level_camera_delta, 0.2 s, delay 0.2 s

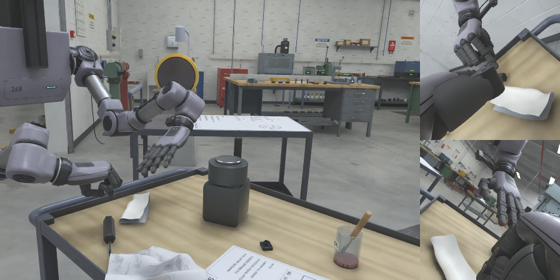R -240 356 836, 43 86 26, 71 -50 49, 0, tips 21 44 80, 20 45 123, 5 43 75, -11 40 66, -27 38 60. L -112 333 957, 7 98 -17, 56 10 82, 43, tips 54 -91 69, 30 -144 96, 5 -154 102, -20 -145 97, -44 -122 85. Base. Camera 1267, 1 23 97, 100 -3 0

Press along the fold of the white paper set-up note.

R527530485492519499500t500500500i500501500r500500500l500500500 L500501503500500500499t502500500i501499498m500501500r500500500l500500500 B500500500
